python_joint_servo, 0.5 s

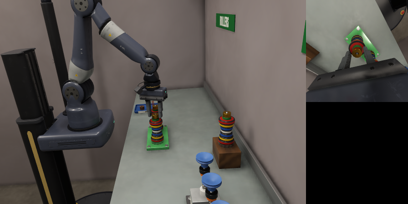R joints 10 22 110 0 48 -76, 397 -58 152, 0 0 -100, -92 40 0, 40. Torso joints 520. Base. Camera 443 -1019 580, -5 93 -36, 100 2 -9
arm.servo_j([0.169, 0.391, 1.913, -0.002, 0.833, -1.332])
arm.gripper.move(0.040)
torso.move(0.520)
base.move(0.000, 0.000, 0.000)

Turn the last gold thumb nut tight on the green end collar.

arm.servo_j([0.168, 0.393, 1.909, -0.001, 0.838, -2.419])
